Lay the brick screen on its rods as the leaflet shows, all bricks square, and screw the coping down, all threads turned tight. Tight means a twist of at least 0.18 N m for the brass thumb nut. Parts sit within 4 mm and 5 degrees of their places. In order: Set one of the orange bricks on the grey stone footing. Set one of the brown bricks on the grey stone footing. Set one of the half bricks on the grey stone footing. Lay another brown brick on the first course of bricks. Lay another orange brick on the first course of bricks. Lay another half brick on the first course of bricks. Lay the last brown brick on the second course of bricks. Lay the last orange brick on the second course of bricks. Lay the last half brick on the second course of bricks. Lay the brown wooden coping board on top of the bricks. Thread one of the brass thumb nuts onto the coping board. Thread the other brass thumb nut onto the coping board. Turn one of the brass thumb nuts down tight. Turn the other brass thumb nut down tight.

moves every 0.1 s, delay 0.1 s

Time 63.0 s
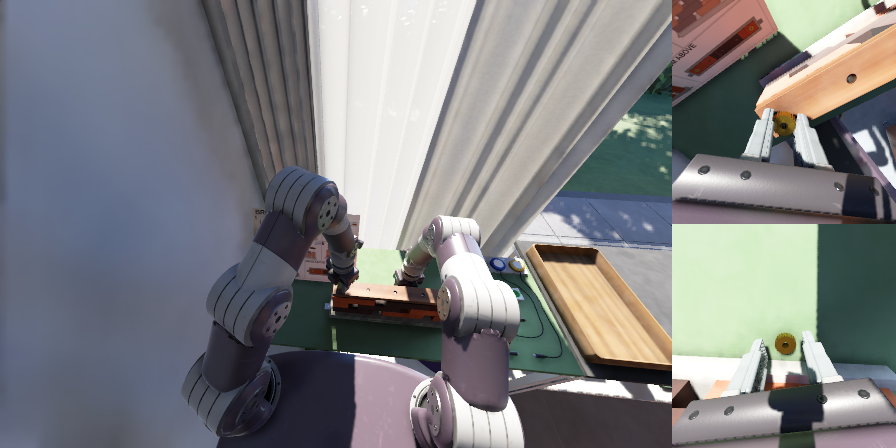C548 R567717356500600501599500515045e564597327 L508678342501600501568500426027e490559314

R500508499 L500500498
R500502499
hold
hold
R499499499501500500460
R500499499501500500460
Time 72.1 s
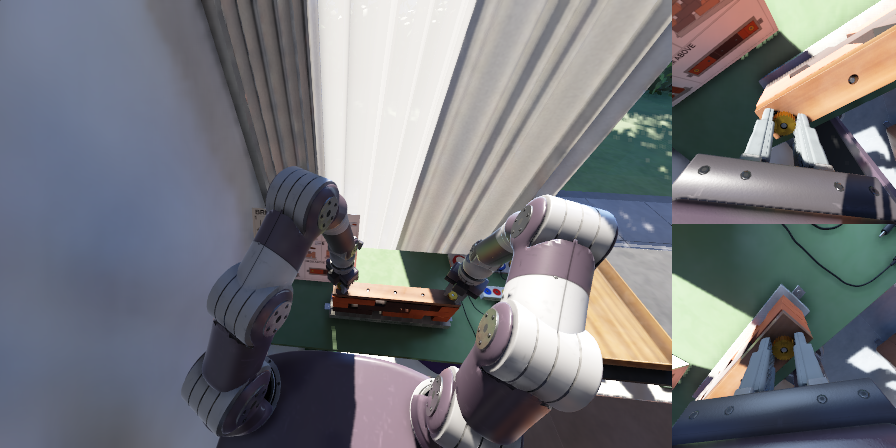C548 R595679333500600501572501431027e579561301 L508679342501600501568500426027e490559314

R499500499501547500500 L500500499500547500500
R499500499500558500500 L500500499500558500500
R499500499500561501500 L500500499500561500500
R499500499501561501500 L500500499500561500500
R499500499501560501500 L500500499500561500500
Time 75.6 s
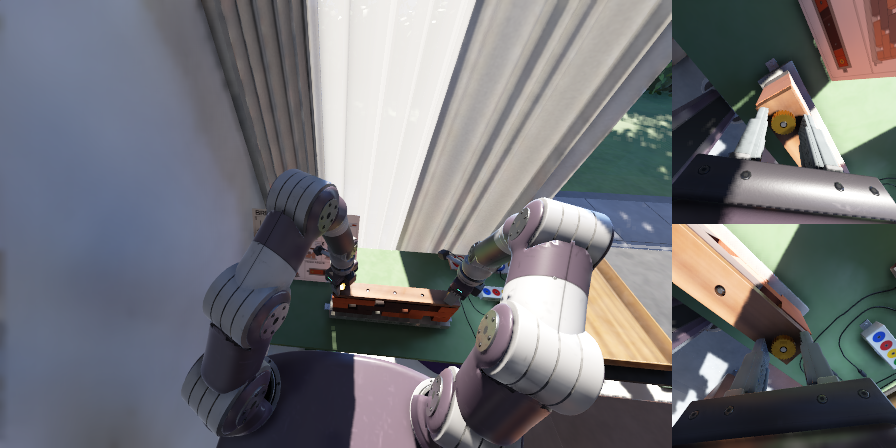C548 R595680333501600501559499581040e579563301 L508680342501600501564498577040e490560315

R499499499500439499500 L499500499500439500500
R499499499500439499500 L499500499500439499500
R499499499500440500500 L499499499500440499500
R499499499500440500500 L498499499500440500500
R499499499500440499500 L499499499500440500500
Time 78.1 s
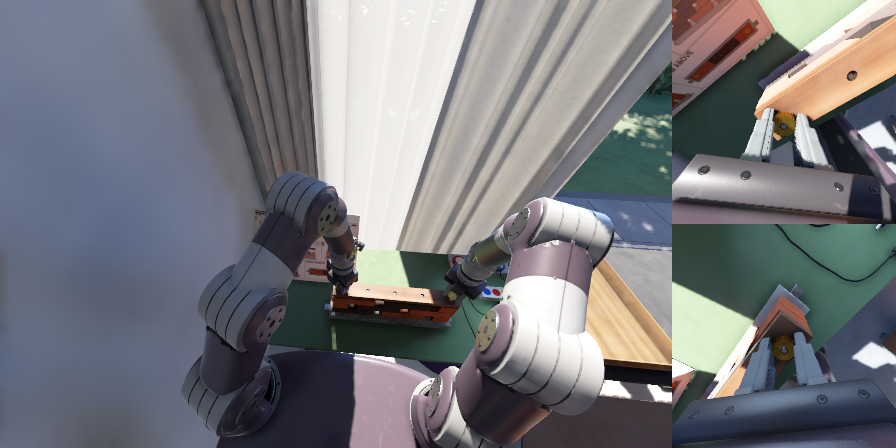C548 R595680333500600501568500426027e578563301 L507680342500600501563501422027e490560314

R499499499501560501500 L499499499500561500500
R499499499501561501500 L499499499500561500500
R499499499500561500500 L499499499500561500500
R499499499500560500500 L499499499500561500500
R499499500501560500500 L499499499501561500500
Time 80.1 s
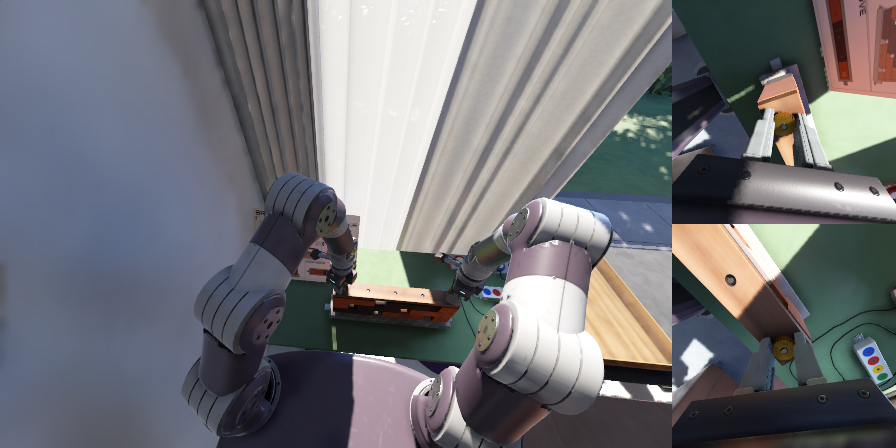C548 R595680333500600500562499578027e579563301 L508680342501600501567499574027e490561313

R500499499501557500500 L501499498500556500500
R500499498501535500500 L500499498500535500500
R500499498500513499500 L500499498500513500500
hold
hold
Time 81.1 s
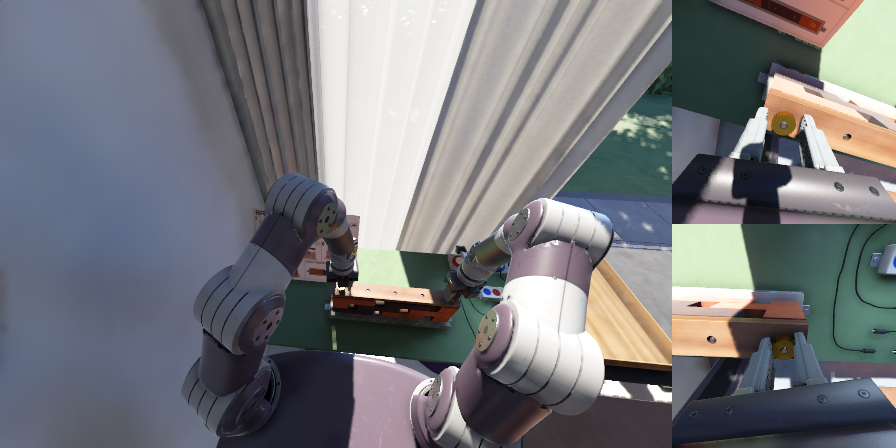C548 R595680333500600501599500513027e579563301 L508680342501600501600499506041e489561313

hold
R499499500500496499500 L499499500500495499500
R499499500500475499500 L499499500500475499500
R499499499500453500500 L499499499500453500500
R499499499500442500500 L499499499500442500500
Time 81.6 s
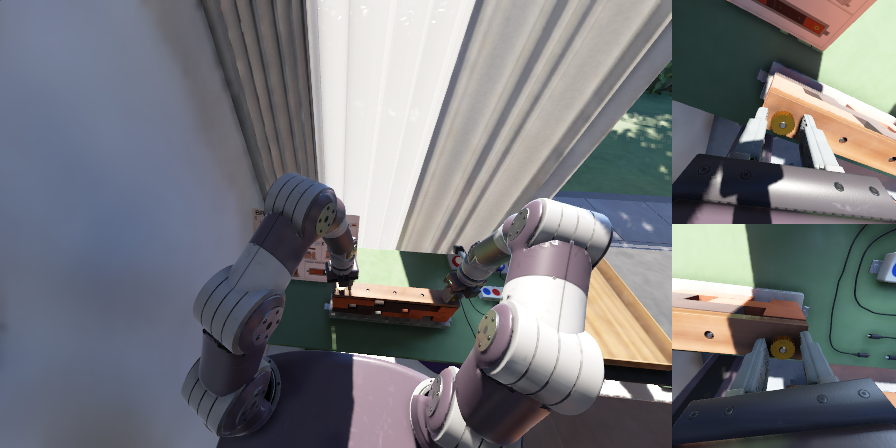C548 R595680333501600501596499528040e578563301 L508680342501600501598499522041e489561314

R499499499500440500500 L499499499500439500500
R499499499500440500500 L499500499500439500500
R499499499500440500500 L499500499500440499500
R499499499500439499500 L499499499500440499500
R499499499500439499500 L499499499500440500500
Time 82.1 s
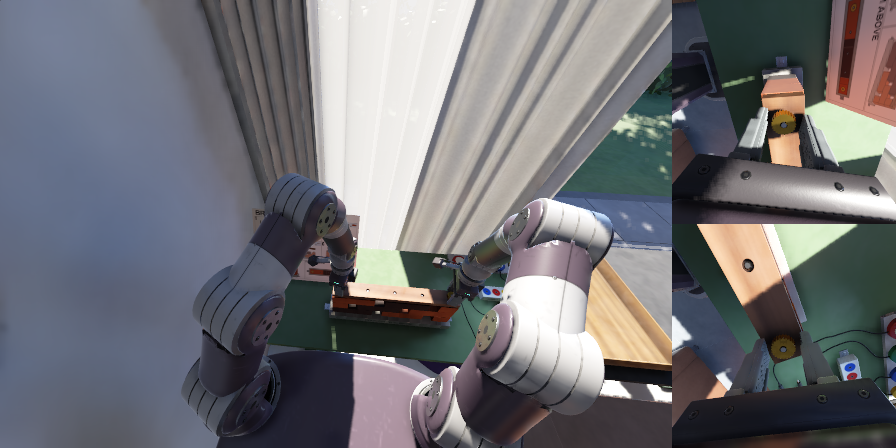C548 R595680333500600501519498598040e579563301 L508680342501600502525498597041e489561313

R498499499500440500500 L499499499500440500500
R499499499499440500500 L499500499500440499500
R499499499499440499500 L499499499500439499500
R499499499500440499500 L499499499499439499500
R499499499500440500500 L499499499499440499500
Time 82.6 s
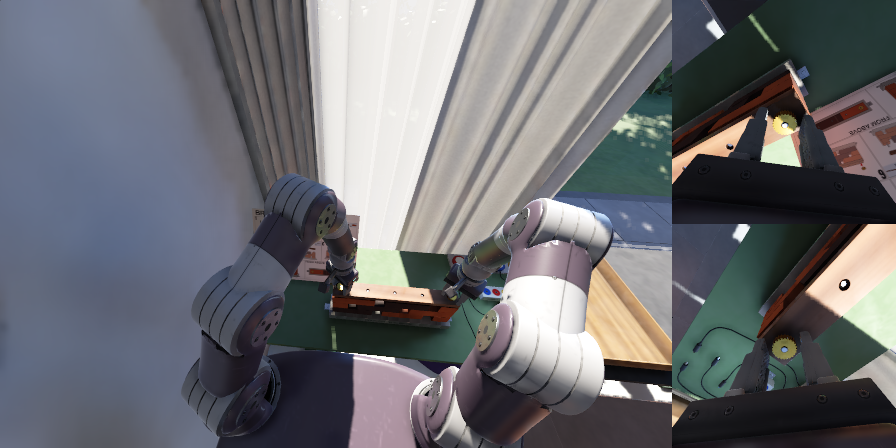C548 R595680333501600501419500559040e578563301 L508680342501600502423499564041e489561313

R499499499500440500500 L498500499500440500500
R499499499500439500500 L499499499500440500500
R499498499500439499500 L499499499500440499500
R499498499500440499500 L499499499500440499500
R499499499500440499500 L499499499500440500500
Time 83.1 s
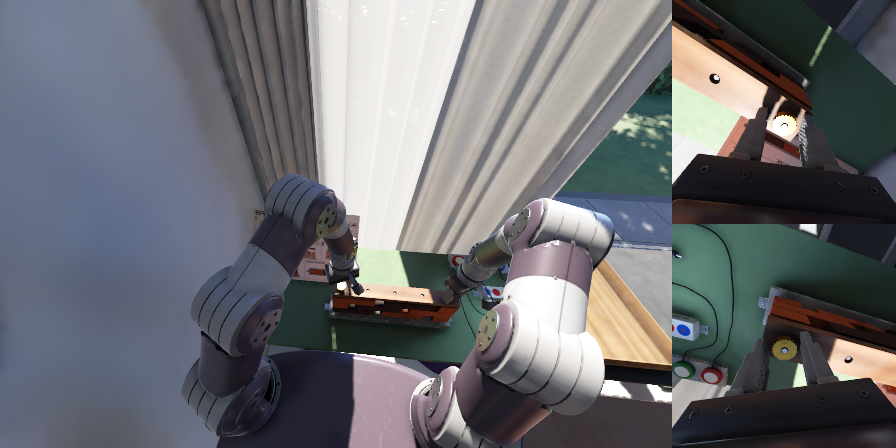C548 R595680333500600502412501453040e579563301 L507680342501600501409501459041e489561313

R499499499500440500500 L499499499500439500500
R499499499500440500500 L499500499500440499500
R499499499500440499500 L499500499500440499500
R499499499500439499500 L499499499500440500500
R499499499500439499500 L499499499500440500500
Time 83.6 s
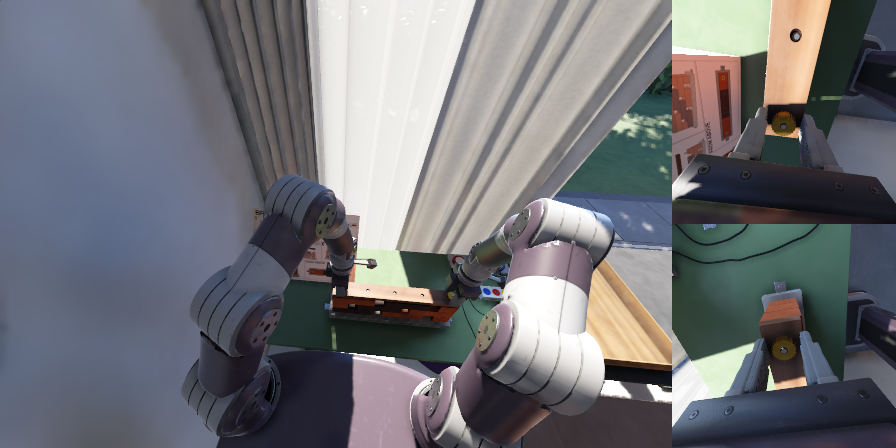C548 R595680333500600502492502400040e579563301 L507680342501600501486501401041e489561313

R499499499500444500460 L499499499500444500460
R499499499500465500500 L499499499500464500500
hold
R499499499500498500500 L499499499500498500500
hold
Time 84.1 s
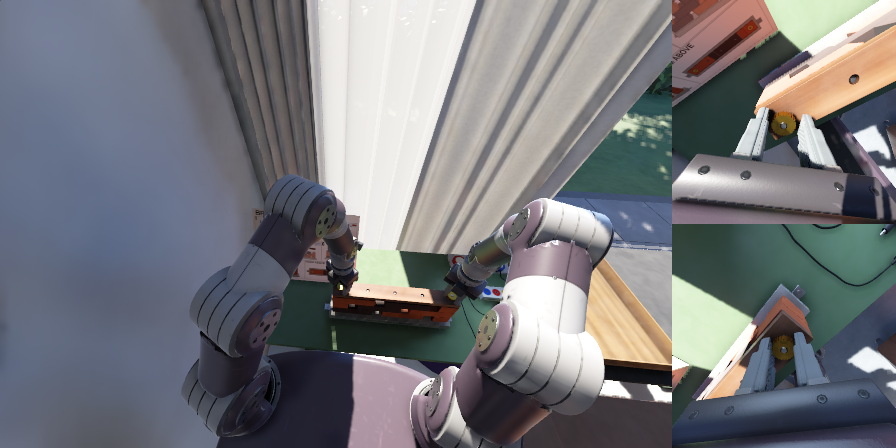C548 R595680333500600501572501431027e579563301 L507680342500600501567500426027e489561313

hold
R499499499500505500500 L500499499500504500500
R499499499500525500500 L500499499500525500500
R499499499500547500500 L500499499501548500500
R499499499500558500500 L500499499501559500500
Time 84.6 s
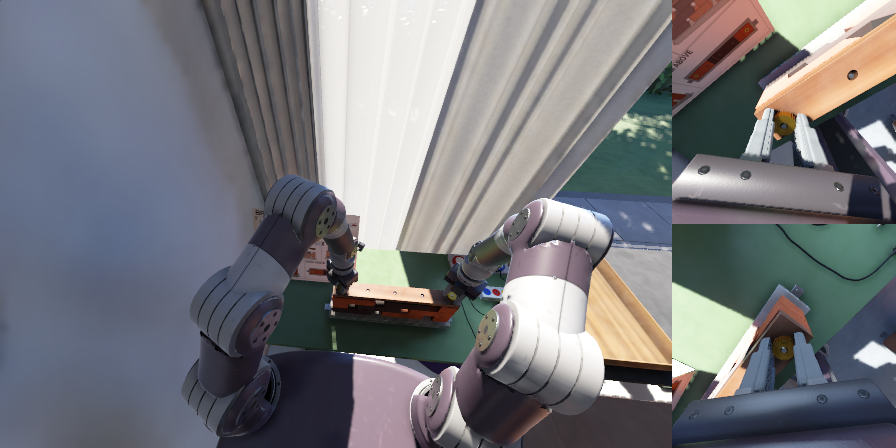C548 R595680333500600501561501421027e579563301 L507680342500600501556500417027e489561313

R499499499500560500500 L499499499500561500500
R499499499501560500500 L499499499500561500500
R499499499501561500500 L499499499500561500500
R499499499500561500500 L499499499500560500500
R499499499500560500500 L500500499500560500500
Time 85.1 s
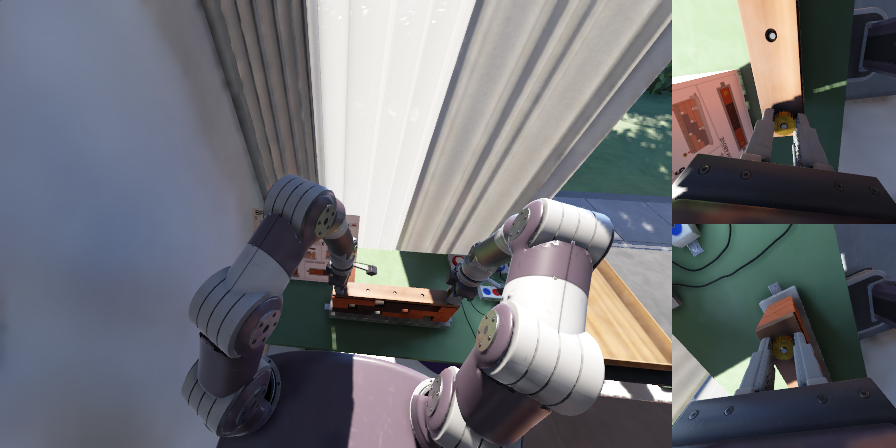C548 R595680333500600502457502410027e579563301 L507680342501600501451501413027e489561313

R499499499501560500500 L500500499500560500500
R500499500501560500500 L500500499501561500500
R500499500500561500500 L500500500501561500500
R500499500500561500500 L500500500500560500500
R500499500501560500500e500500500 L500500500500560501500e502499503
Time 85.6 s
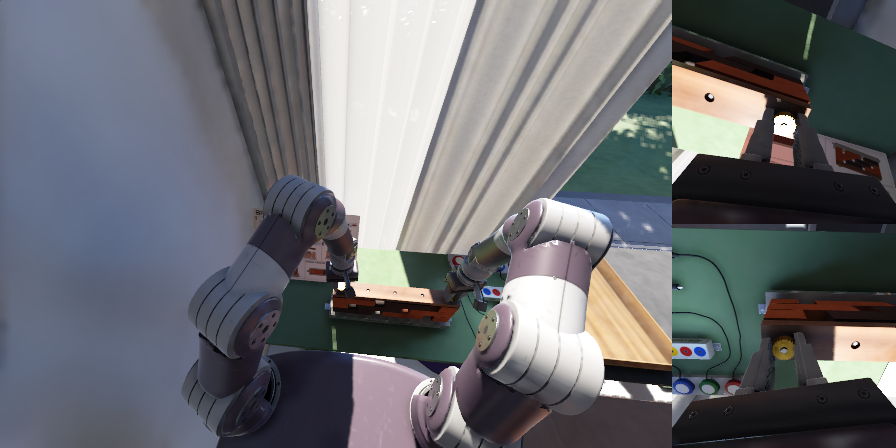C548 R595680333501600501401501489027e579563301 L508680342501600502400501495027e489561313

R500499500501560500500 L500500500501560501500
R500499499501560500500 L500500499501561500500
R500499499501560500500 L500500499500561500500
R500499499501561501500 L500500499500560501500
R500499499501561501500 L500500499501560501500
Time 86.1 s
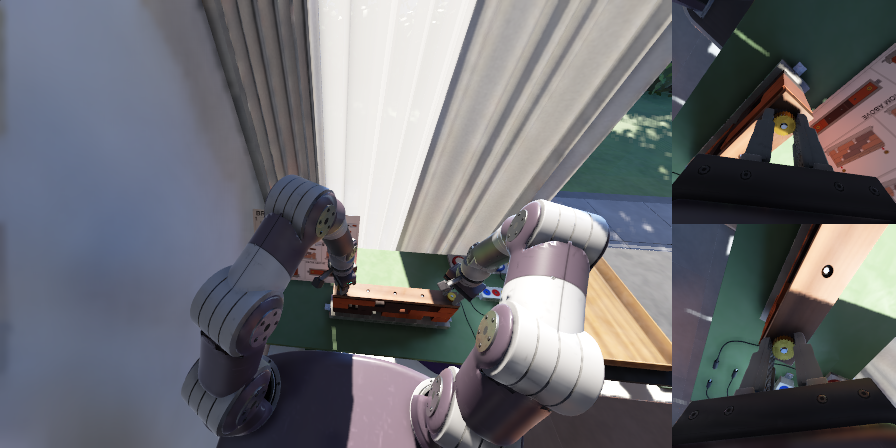C548 R595681333501600501456500590027e579564301 L508681342501600501463499593027e489562313

R500499499501560500500 L501500499501560500500
R500499499501560500500 L501500499501560500500
R500499499501560500500 L501500499501560500500
R500499499501561500500 L501499499500561500500
R500499499500561500500 L500499499500561500500
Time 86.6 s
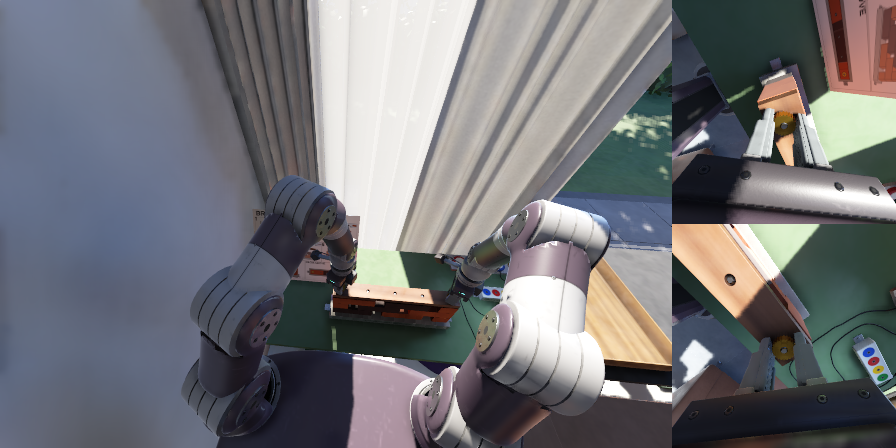C548 R595681333500600501562499578027e579564301 L508681342501600501567499574026e489562313

R500499499500556500500 L500499499500556500500
R500499499500535500500 L500499499500535500500
R500499499500513500514 L500499499500513500514
hold
hold
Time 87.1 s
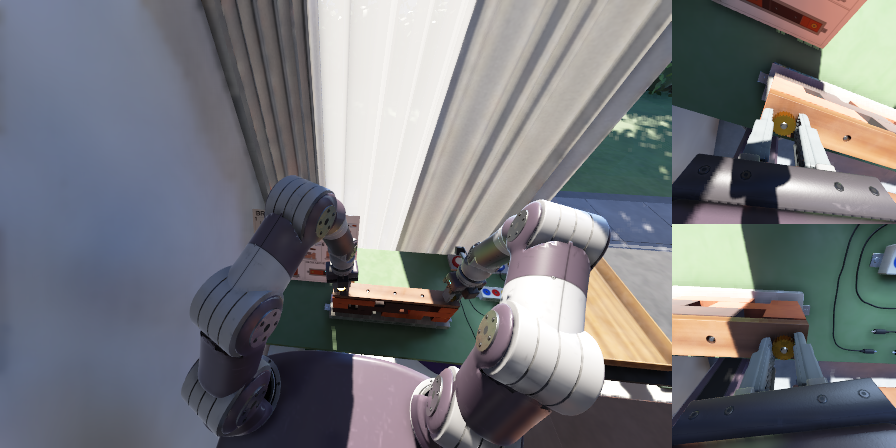C548 R595681333500600501599500513031e579564301 L508681342501600501600499507041e489562313

hold
R499499499500496500500 L499500499500496499500
R499499499500475499500 L499500499500475499500
R499499499500453499500 L499499499500453500500
R498499499500442500500 L499499499500442500500
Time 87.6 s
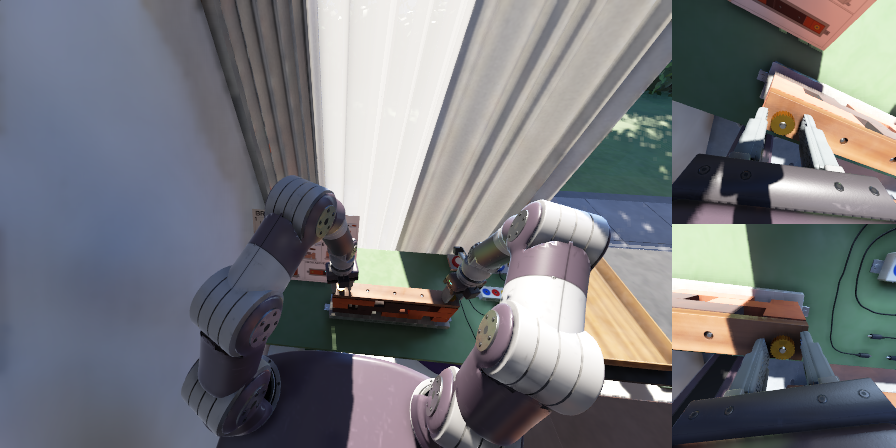C548 R595681333500600501598500520041e579564301 L508681342501600501599499514040e489562314

R499499499500440500500 L499499499500440500500
R499499499500439500500 L499499499500439500500
R499499499500439500500 L499499499500440500500
R499499499500440500500 L499500499500440499500
R499499499500440499500 L499500499500439499500
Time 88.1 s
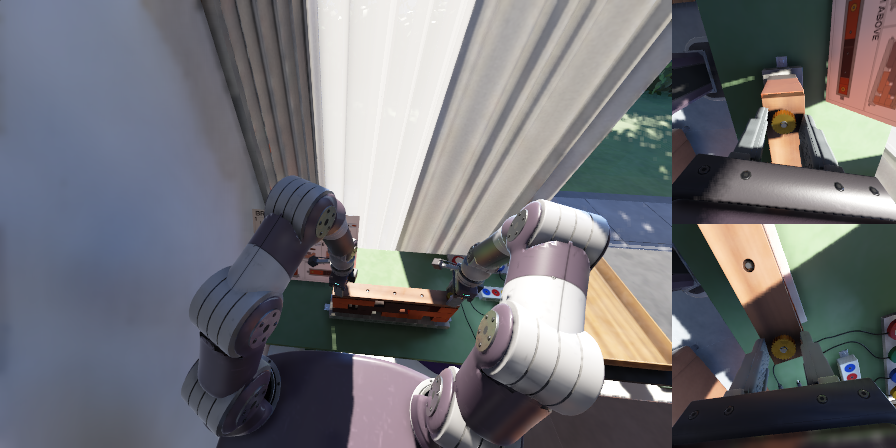C548 R595681333500600501518499598041e579564301 L508681342501600501525499597040e489562313

R499499499500440499500 L499499499500439500500
R499499499500440500500 L499499499500440500500
R499499499500440500500 L499499499500440499500
R499498500500440499500 L499499499500440499500
R499498500500439499500 L499499499499440499500
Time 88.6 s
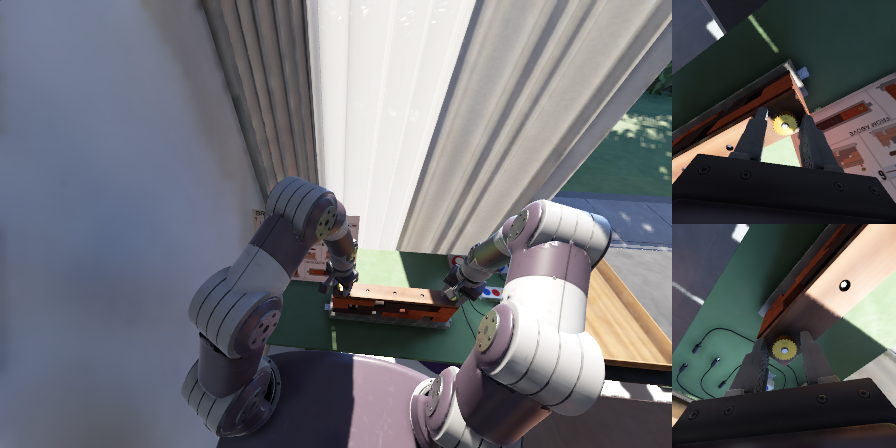C548 R595681333500600502420499560041e579564301 L508681342501600502423499564040e489562313

R499499499499439499500 L499499499500440499500
R499499499499440499500 L499499500500440500500
R499499499500440500500 L499499499500440500500
R499499499500440500500 L499500499500440499500
R499499499500440500500 L499500499500439499500
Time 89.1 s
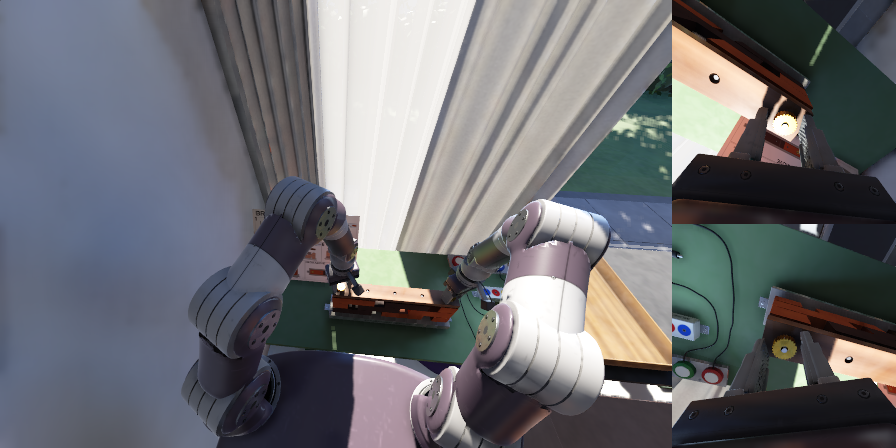C548 R595681333500600502412501453041e579564301 L508681342500600502409501459040e489562313

R499499499500440499500 L499499499500439499500
R499499499500439499500 L499499499500440500500
R499499499500439500500 L499499499500440500500
R499499499500440500500 L499499499500440499500
R499499499500440499500 L499499499500439499500
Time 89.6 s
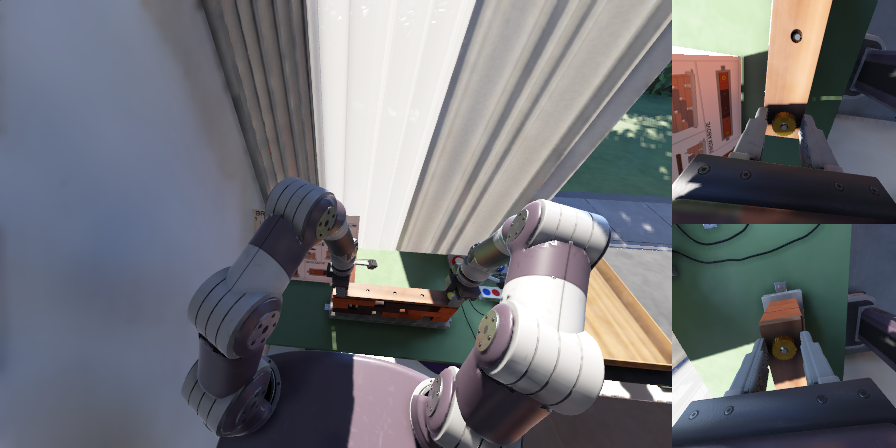C548 R595681333500600501504501400041e579564301 L508681342500600501497501400040e489562313

R499499499500444499500 L499500499500444500500
R499499499500465500500 L499500499500465500500
R499499499500487500500 L499499499500487500500
L499499499
hold
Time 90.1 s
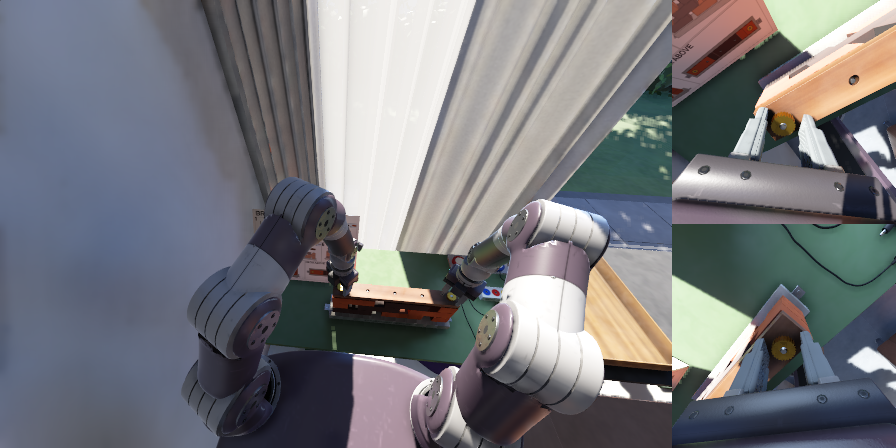C548 R595681333500600501572501431041e579564301 L508681342501600501568500426040e489562313

hold
hold
L498499499
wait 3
R499498499500500500460 L499499499500500500460
hold
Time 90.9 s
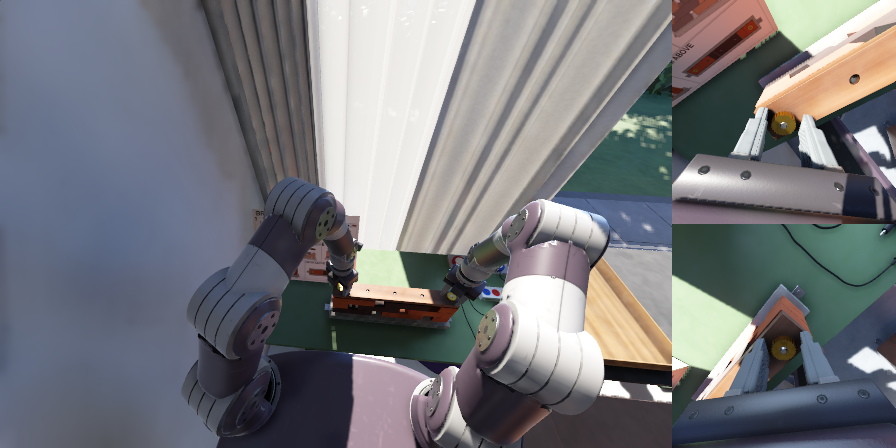C548 R595681333500600501572501431041e579564301 L507681342500600501567500426040e489562313

hold
hold
R500499499500513500500 L499500499500513500500
R500499499501537500500 L499500499500537500500
R500499499501554500500 L499500499500554500500
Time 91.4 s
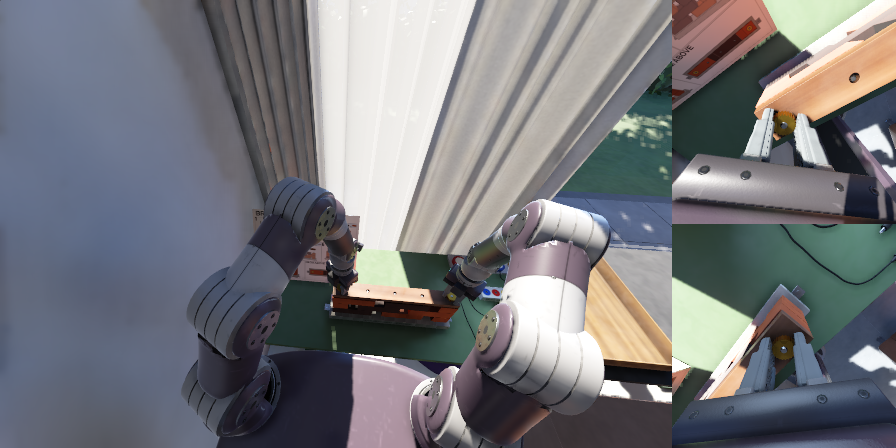C548 R595681333500600501567501426026e579564301 L507681342500600501562500422027e489562313

R500499499500560500500 L499500499500560500500
R499499499500561501500 L499500499500560500500
R499499499500561500500 L499500499500560500500
R500499499500561500500 L499500499500561500500
R500499499501560500500 L499500499500561500500
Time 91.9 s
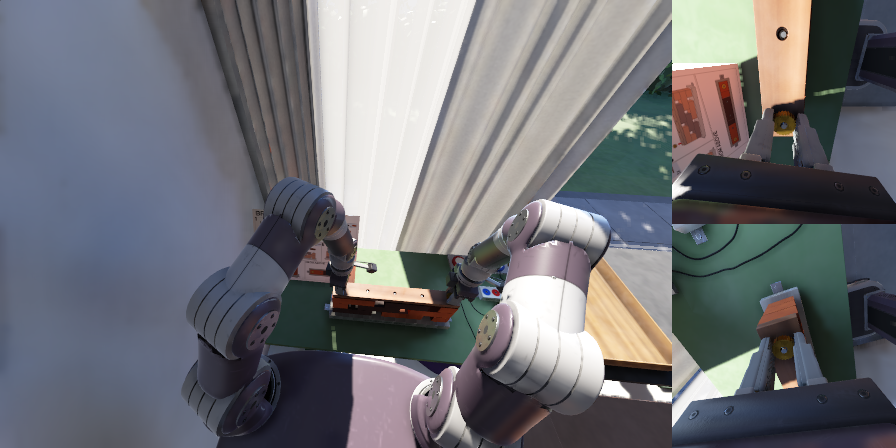C548 R595681333500600501467501406026e579564301 L507681342501600501461501408027e489562313

R500499499501560500500 L499500499501560500500
R500499499500560500500 L499500499501560500500
R500499499500561500500 L499500499501560500500
R500499499501561500500 L499500499500560501500
R500499499501560500500 L499500499500560501500
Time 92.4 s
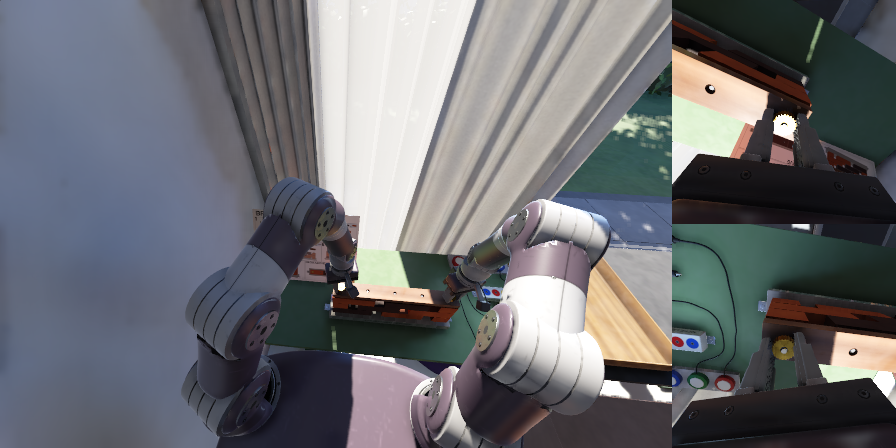C548 R595681333501600501401501489026e579564301 L507681342501600501400501495027e489562313

R500499499500560500500 L499500499500561501500
R500499499500560500500 L499500499501561500500
R500499499501560500500 L499500499501560500500
R500499499501561500500 L499500499501560501500
R500499499501561500500 L499500499501560501500
